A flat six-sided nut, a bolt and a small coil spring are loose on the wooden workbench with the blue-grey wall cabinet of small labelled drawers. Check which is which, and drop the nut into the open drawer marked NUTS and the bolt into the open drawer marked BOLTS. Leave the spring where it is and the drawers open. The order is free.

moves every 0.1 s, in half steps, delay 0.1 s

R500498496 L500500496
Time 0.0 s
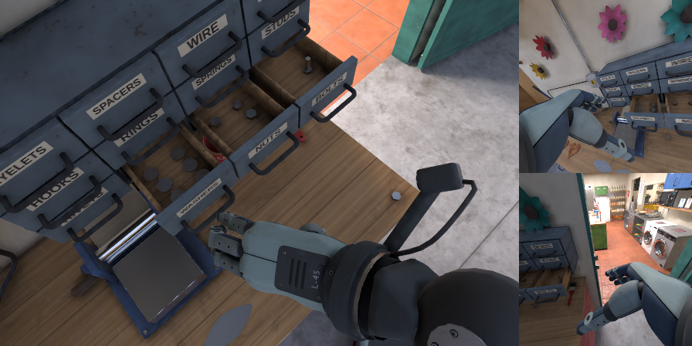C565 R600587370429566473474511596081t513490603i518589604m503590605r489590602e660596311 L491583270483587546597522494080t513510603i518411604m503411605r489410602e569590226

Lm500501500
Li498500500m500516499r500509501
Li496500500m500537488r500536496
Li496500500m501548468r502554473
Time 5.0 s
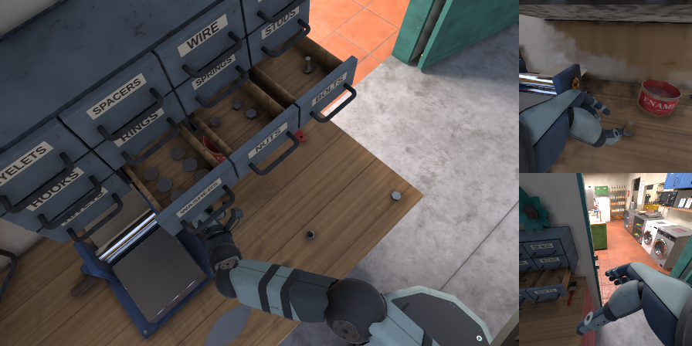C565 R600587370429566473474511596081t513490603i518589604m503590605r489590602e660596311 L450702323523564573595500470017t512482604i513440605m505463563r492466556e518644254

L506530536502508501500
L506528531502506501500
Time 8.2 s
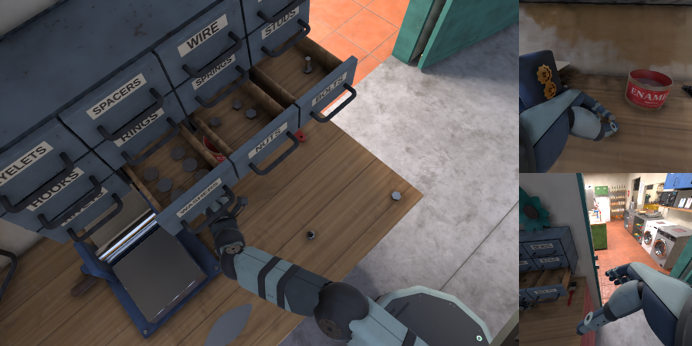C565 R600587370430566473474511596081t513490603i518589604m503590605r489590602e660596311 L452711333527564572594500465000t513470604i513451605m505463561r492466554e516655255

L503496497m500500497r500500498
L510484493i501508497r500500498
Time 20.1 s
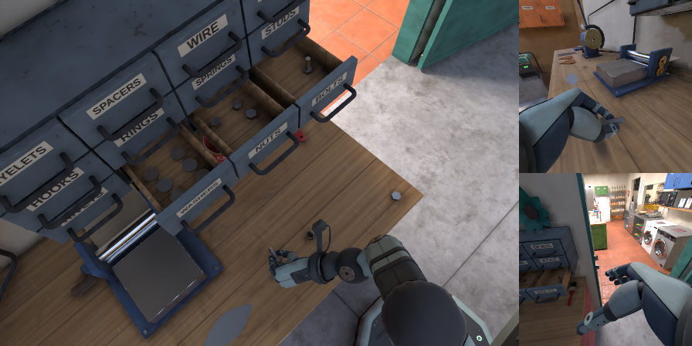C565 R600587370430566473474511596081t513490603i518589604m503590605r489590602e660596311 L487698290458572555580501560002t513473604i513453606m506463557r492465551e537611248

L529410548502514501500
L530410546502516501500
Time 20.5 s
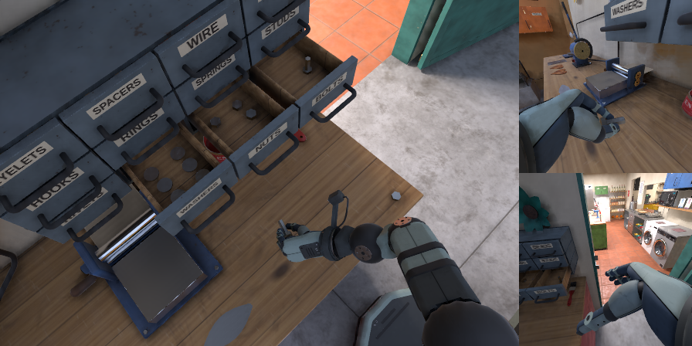C565 R600587370429566473474511596081t513490603i518589604m503590605r489590602e660596311 L494679301464571560587502550002t513473604i513453606m506463557r492465551e544602240

L531408544502524501500
L529408543502526501500
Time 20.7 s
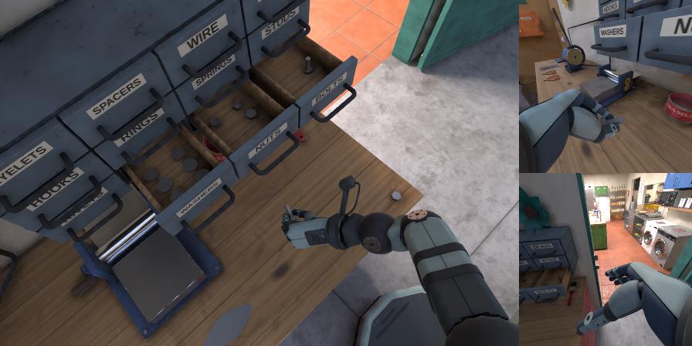C565 R600587370429566473474511596081t513490603i518589604m503590605r489590602e660596311 L497670306469571563590502543002t513473604i513453606m506463557r492465551e547598236

L527410543502528501500
L525408548502530501500
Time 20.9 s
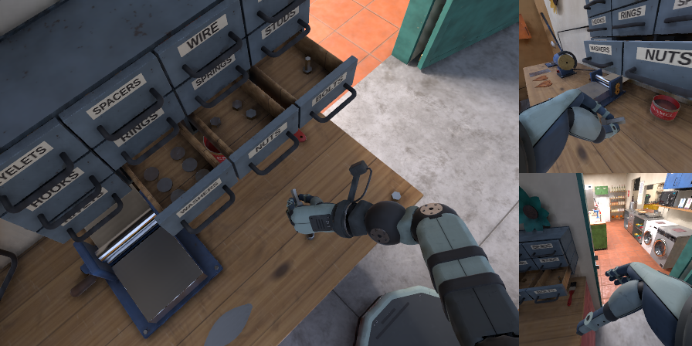C565 R600587370429566473474511596081t513490603i518589604m503590605r489590602e660596311 L500660311475571566594503533002t513473604i513453606m506463557r492465551e548596232

L521410551504530502500
L514412557504530502500
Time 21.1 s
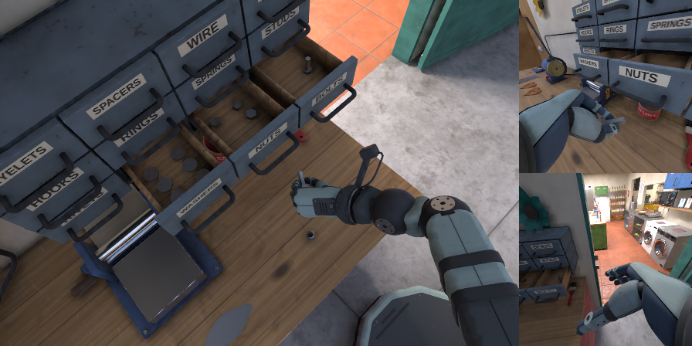C565 R600587370429566473474511596081t513490603i518589604m503590605r489590602e660596311 L503651316482570569597503523002t513473604i513453606m506463557r492465551e549595229

L509414563505532502500
L502422569505532502500t502495499i501505498
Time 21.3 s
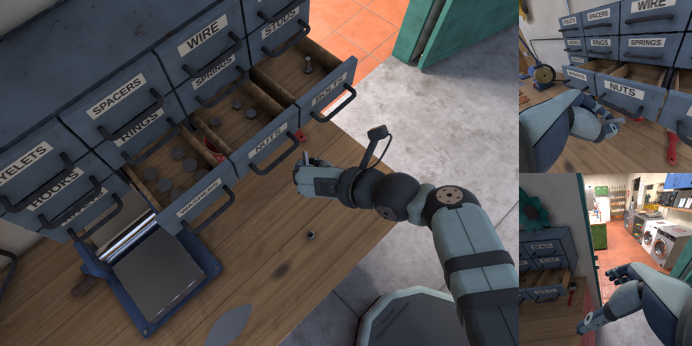C565 R600587370429566473474511596081t513490603i518589604m503590605r489590602e660596311 L504642323489569571599503512002t513473604i513453606m506463557r492465551e549594228

L495430576505532502500t502494498i501506497m500500499r500500499
L489444585504532502500t502493498i501506497
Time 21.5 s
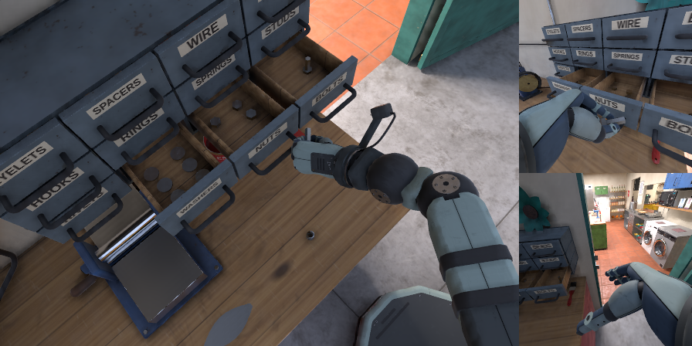C565 R600587370429566473474511596081t513490603i518589604m503590605r489590602e660596311 L504634332497568573600504501002t513474604i514454605m506463557r492465551e548596230

L484458591499532502500t501492498i501506498m500500498r500500498
L483484593495532502500t501491498i501507498m500500498
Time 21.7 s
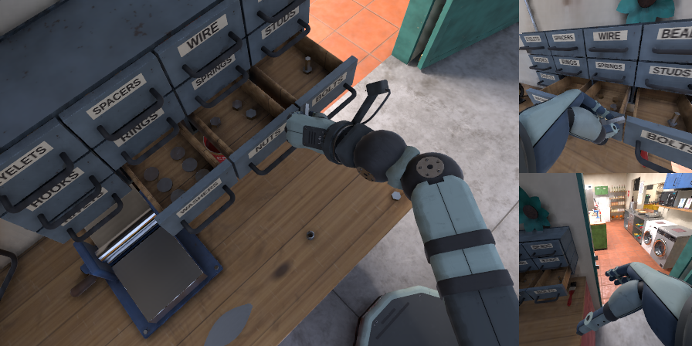C565 R600587370429566473474511596081t513490603i518589604m503590605r489590602e660596311 L503630341505568573599504489002t514473604i514454605m506463556r492465550e546599236

L482510590492530503500m500500498r500499498
L484530576491528505500i501508497m500500498
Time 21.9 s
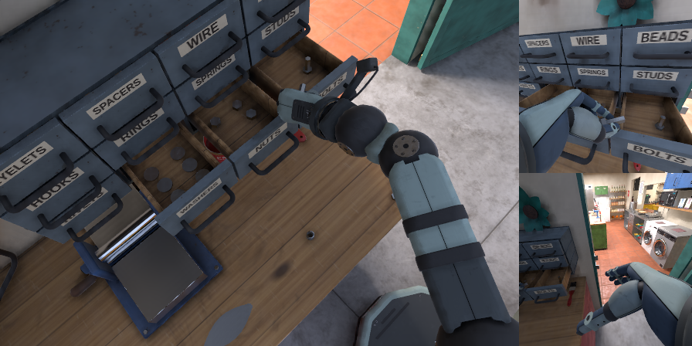C565 R600587370429566473474511596081t513490603i518589604m503590605r489590602e660596311 L501631351513571569597505478001t514473604i514454605m506463555r492465549e544605245

L484538561491522505500m500499498
L487536544493518506500
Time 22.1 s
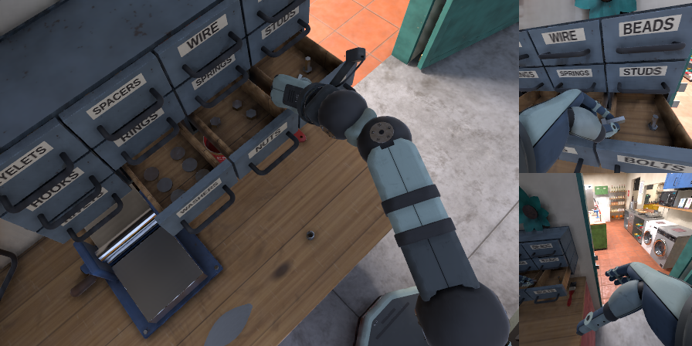C565 R600587371430566473474511596081t513490603i518589604m503590605r489590602e660596311 L499635358517574565595505469001t514473604i514454605m506463554r492464548e543612253

L491532535494516504500t501494498i501505498
L493526525497512503500t501496499i501503499m500500501r500500501
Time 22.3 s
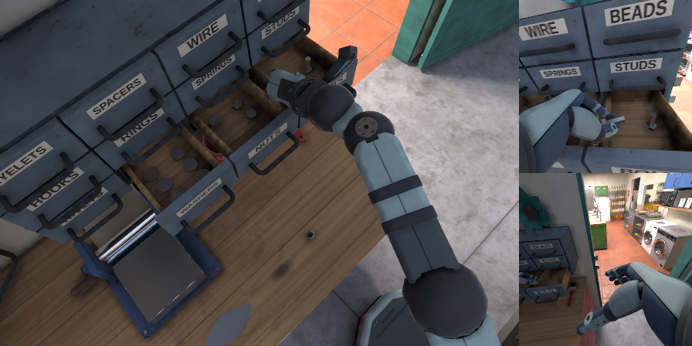C565 R600587370430566473474511596081t513490603i518589604m503590605r489590602e660596311 L498639362520576562593506463002t514473604i514454605m506462553r492464548e542618258

L496520518499510502500m500501503r500501502
L497510507
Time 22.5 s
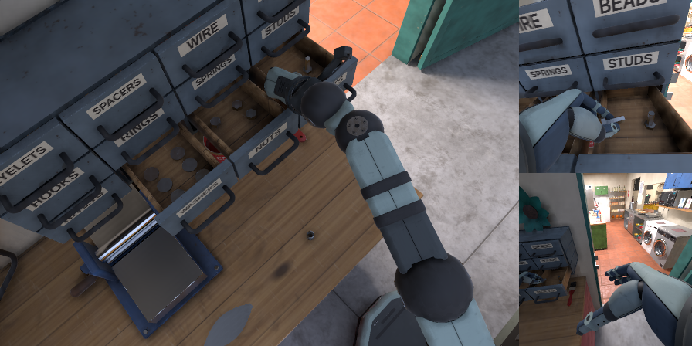C565 R600587370430566473474511596081t513490603i518589604m503590605r489590602e660596311 L498641365522577561591506460002t514473604i514453605m506463554r492464549e542623261

Li500504499r500501502
L501498494
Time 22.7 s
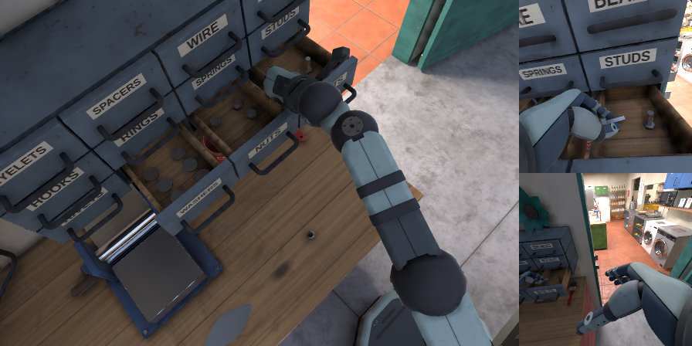C565 R600587371430566473474511596081t513490603i518589604m503590605r489590602e660596311 L497642366522577560591506459002t514473605i514453605m506463556r492465550e541624262

hold
Lt500497499i500503499m500500501
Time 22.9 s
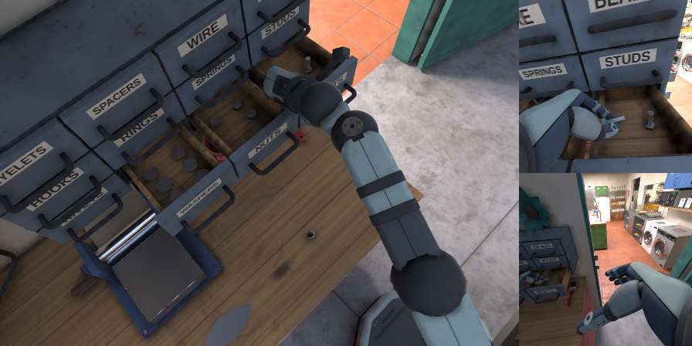C565 R600587370430566473474511596081t513490603i518589604m503590605r489590602e660596311 L498641366522577561591506459002t514473605i513453606m506463556r492465550e541623262

L500502496t500499500i500501500m500500501
L500504496t500501500i500499500m500500499
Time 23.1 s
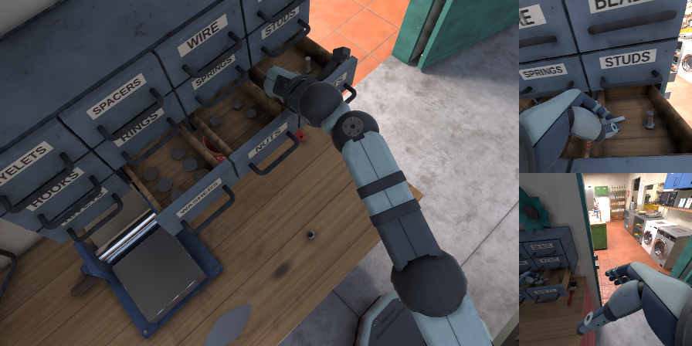C565 R600587370429566473474511596081t513490603i518589604m503590605r489590602e660596311 L498642366522576561591506459003t514474605i513453606m506463557r492465550e541624262

Lm500500499
Lt500501500i500499500
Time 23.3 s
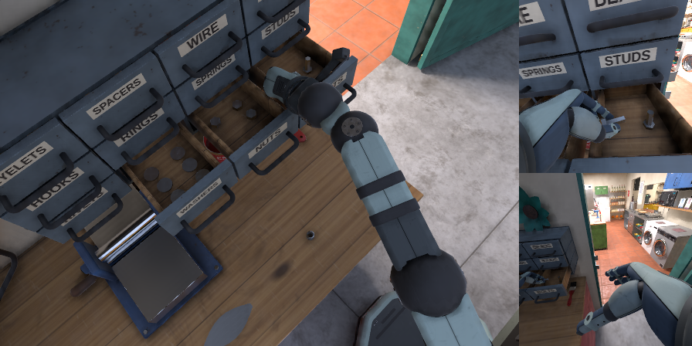C565 R600587370430566473474511596081t513490603i518589604m503590605r489590602e660596311 L497642366522576561591506459004t513474605i513452606m506463556r492465550e541623262

Lt500501500i500498500
L499496493t500503500i500497500
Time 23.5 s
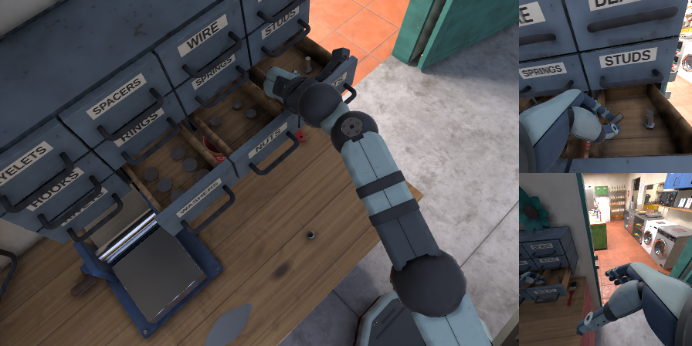C565 R600587370430566473474511596081t513490603i518589604m503590605r489590602e660596311 L498642366522576561591506459004t513475605i513452606m506463556r492465550e541623262

L493484486500502500500t500506500i499491500m500500502r500500501
L488468477501502498500t500509500i499489500m500500504r500501503
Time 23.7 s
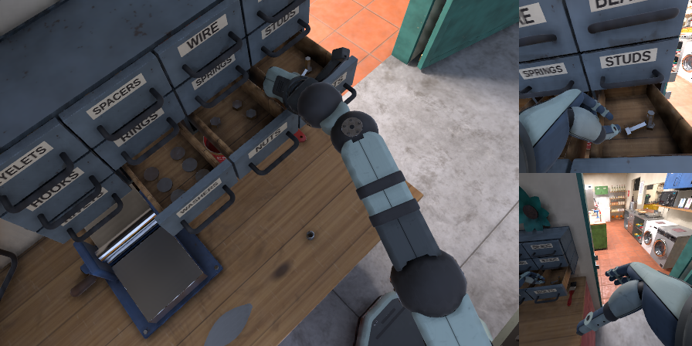C565 R600587370429566473474511596081t513490603i518589604m503590605r489590602e660596311 L497641365522577560591506459008t513477605i513449606m506463556r492465551e541623261

L493452462503504497500t499511500i499487500r500501504
L507446449506504496500t500507500m499500504
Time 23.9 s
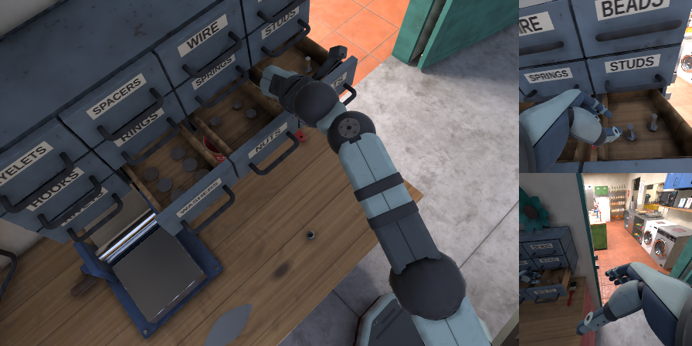C565 R600587371430566473474511596081t513490603i518589604m503590605r489590602e660596311 L496637362524576561591506458018t513483605i513441606m506463559r492466553e540620259

L535450437509506495500t500503500r500500502
L560464433509508495500m500500502
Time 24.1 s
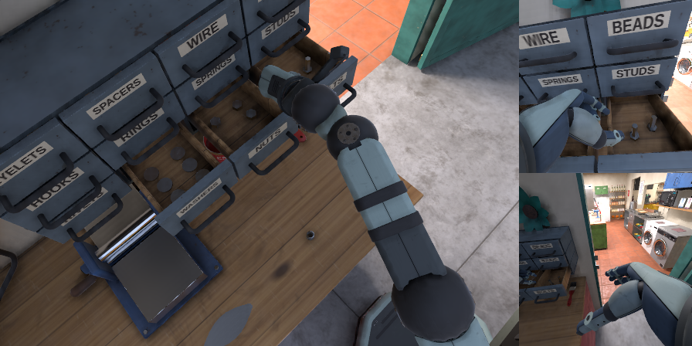C565 R600587370430566473474511596081t513490603i518589604m503590605r489590602e660596311 L499631357526574563590506457023t513486605i512437606m505463561r492466554e539612250

L578488432508508492500t500499500r500500501e482442402
L584514434506510492500m500500501e472464409
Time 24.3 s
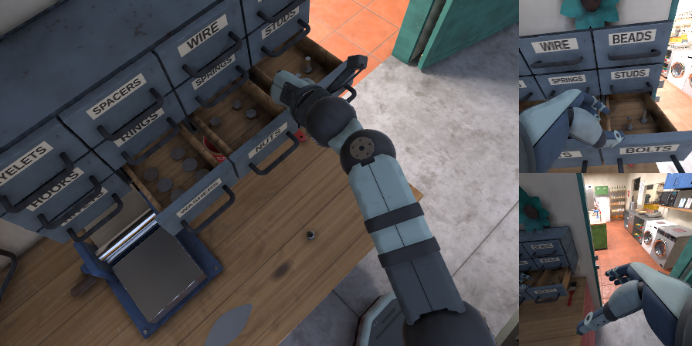C565 R600587370429566473474511596081t513490603i518589604m503590605r489590602e660596311 L507629350529571564589505454023t513486605i512436606m505463562r492466555e537605239

L581542442505512493500
L573562449504514495500
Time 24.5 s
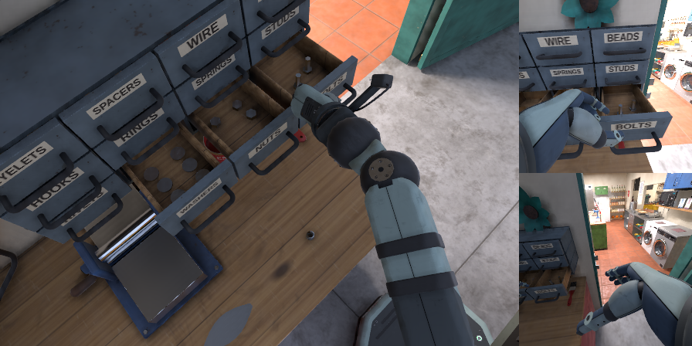C565 R600587370429566473474511596081t513490603i518589604m503590605r489590602e660596311 L515633344533569565587504451023t513485605i512436606m505463562r492466555e534602230

L568578456500514496500
L561586461497514497500
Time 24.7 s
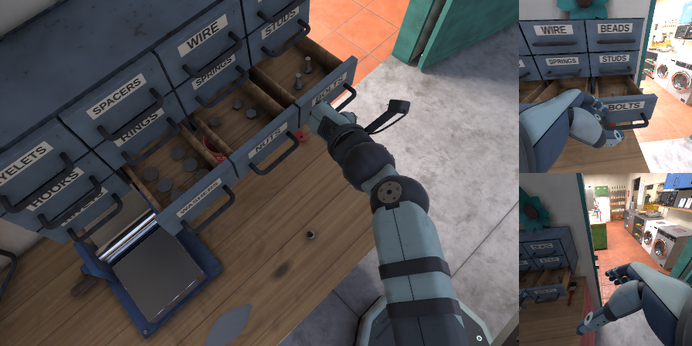C565 R600587370430566473474511596081t513490603i518589604m503590605r489590602e660596311 L523641339537568563585504447023t513485605i512436606m505463562r492466555e532602225

L556590468496512498500
L552594471496512500500
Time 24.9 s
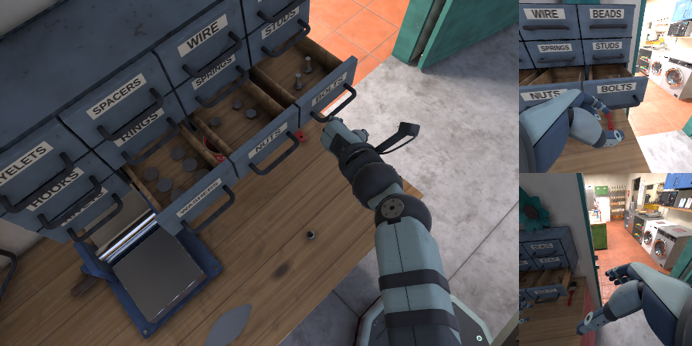C565 R600587370430566473474511596081t513490603i518589604m503590605r489590602e660596311 L529650336540568561582503443023t513485605i512436606m505463562r492466555e530603223

L550596472497510501500
L548596471497510501500
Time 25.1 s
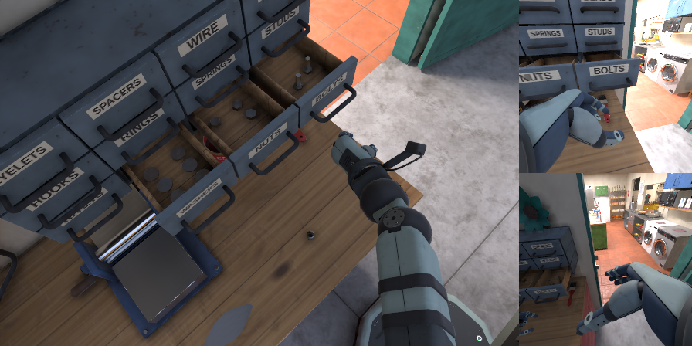C565 R600587370430566473474511596081t513490603i518589604m503590605r489590602e660596311 L534661333542569559580502440023t513485605i512436606m505463562r492466555e528604224

L546594470497510501500
L545596467498508499500
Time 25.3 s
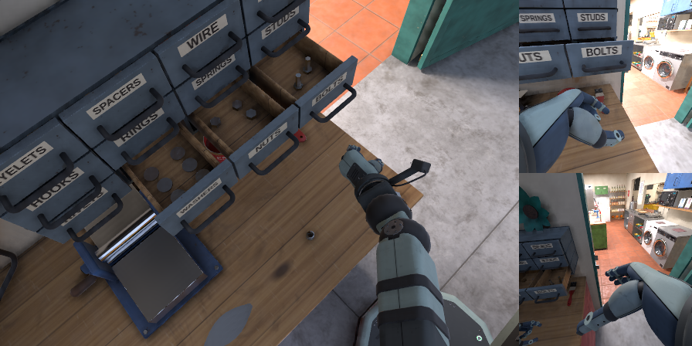C565 R600587370430566473474511596081t513490603i518589604m503590605r489590602e660596311 L539671331544570556578502437023t513485605i512436606m505463562r492466555e527606226

L545594467498508499500
L542594468498508499500
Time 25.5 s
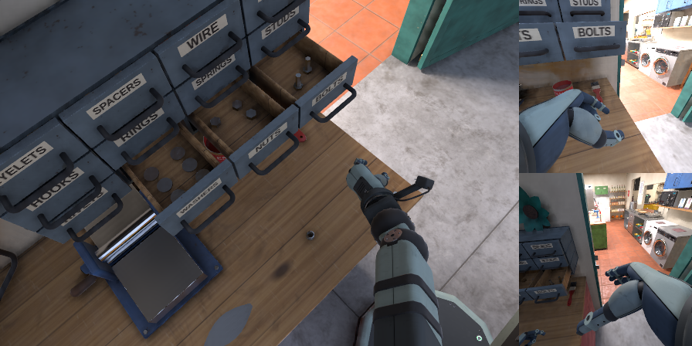C565 R600587370430566473474511596081t513490603i518589604m503590605r489590602e660596311 L544681328546570555576501435023t513485605i512436606m505463562r492466555e525609229

L540588469499508497500
L538580473501506498500
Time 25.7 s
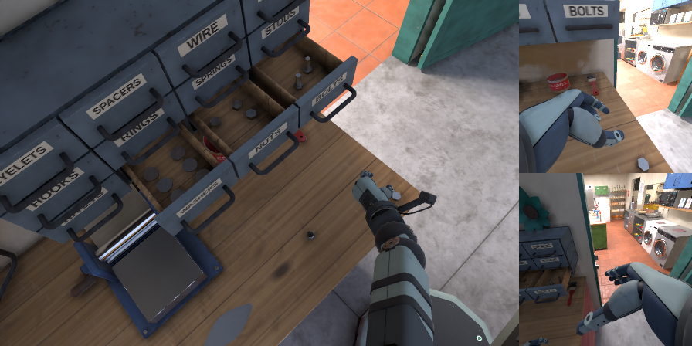C565 R600587370430566473474511596081t513490603i518589604m503590605r489590602e660596311 L548690325548570553574501433023t513485605i512436606m505463562r492466555e523613233

L534570478501506498500
L530558482
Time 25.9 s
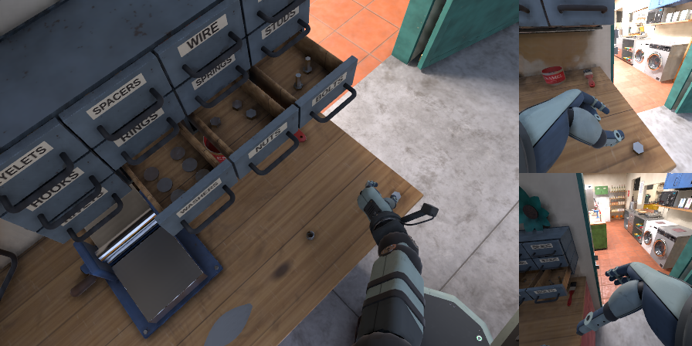C565 R600587370430566473474511596081t513490603i518589604m503590605r489590602e660596311 L552698323549570552573501431023t513485605i512436606m505463562r492466555e521617237

L523546488500506500500
L518536495501506498500
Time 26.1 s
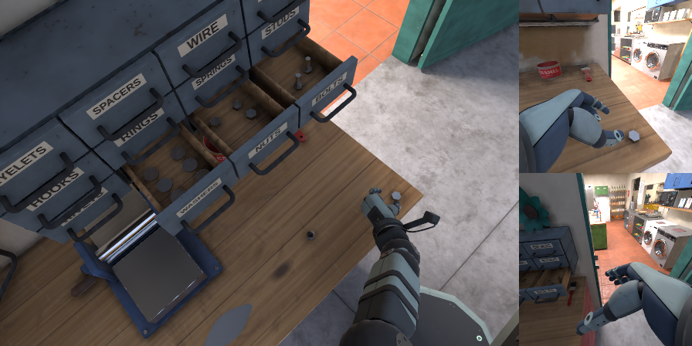C565 R600587370430566473474511596081t513490603i518589604m503590605r489590602e660596311 L555703321550570551571500430023t513485605i512436606m505463562r492466555e520620239

L510520498
hold
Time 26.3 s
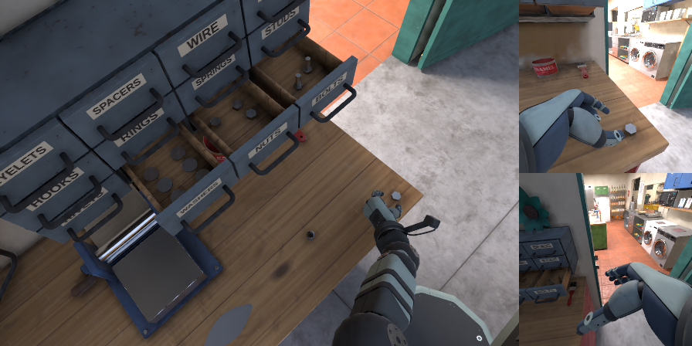C565 R600587370430566473474511596081t513490603i518589604m503590605r489590602e660596311 L556706322551569551570500429023t513485605i512436606m505463562r492466555e519623241

hold
hold
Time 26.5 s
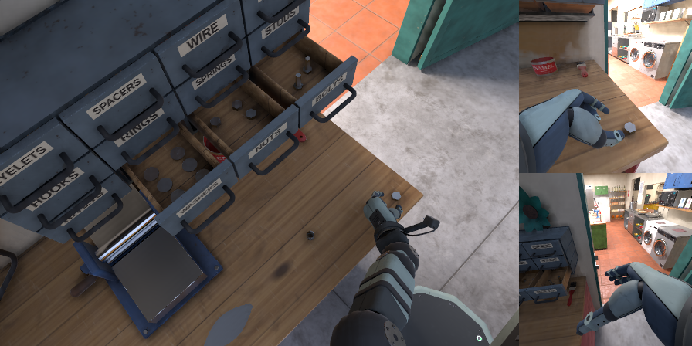C565 R600587370430566473474511596081t513490603i518589604m503590605r489590602e660596311 L556706321551569551570500429023t513485605i512436606m505463562r492466555e519623241

hold
L511518509
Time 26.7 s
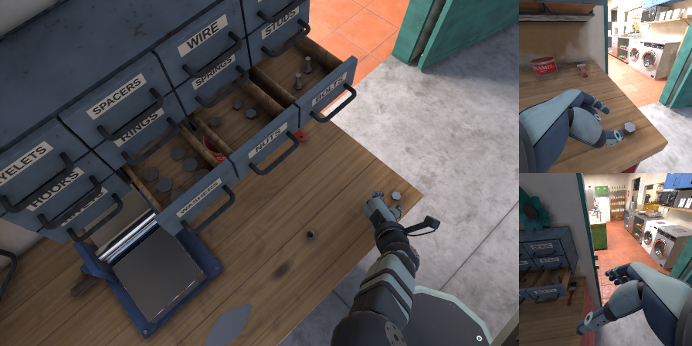C565 R600587370429566473474511596081t513490603i518589604m503590605r489590602e660596311 L556706321551569551570500429023t513485605i512436606m505463562r492466555e519623241

L523534521
L530542526
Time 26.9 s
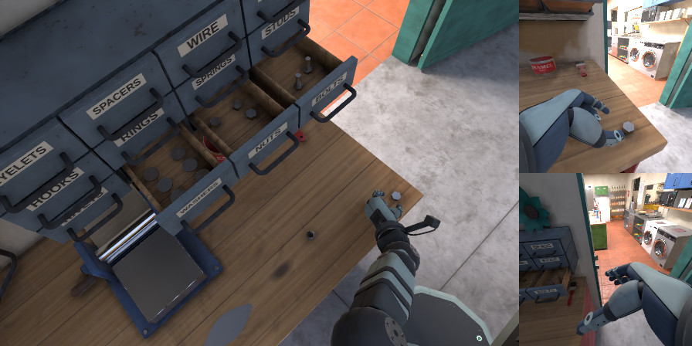C565 R600587370430566473474511596081t513490603i518589604m503590605r489590602e660596311 L558710324551569551570500429023t513485605i512436606m505463562r492466555e521626245

L528538526
L524532519
